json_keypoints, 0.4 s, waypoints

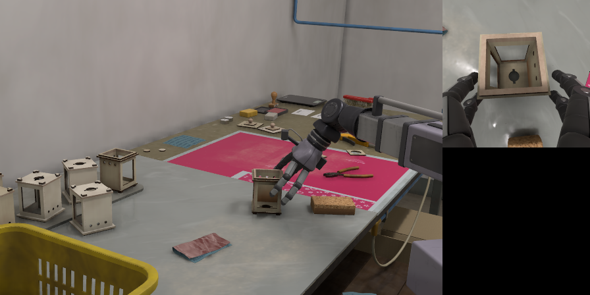R 672 285 66, 18 54 -82, 96 -29 2, 110, tips 18 -63 147, 18 63 147, -18 63 147, -18 -64 147. Camera -641 756 582, 93 -22 -29, -22 -97 3
{"arm": {"points": [649.6, 220.3, 164.2, 609.3, 304.0, 64.1, 734.0, 266.0, 67.0], "thumb": [18.3, -63.2, 147.0], "index": [18.4, 63.2, 147.0], "middle": [-18.4, 63.0, 147.0], "ring": [-18.4, -63.7, 146.7]}}

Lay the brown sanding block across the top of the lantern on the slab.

{"arm": {"points": [642.5, 112.8, 175.0, 596.4, 206.4, 86.7, 724.0, 177.8, 86.7], "thumb": [18.3, -63.1, 147.0], "index": [18.4, 63.6, 146.9], "middle": [-18.4, 63.3, 146.9], "ring": [-18.4, -63.5, 146.7]}}
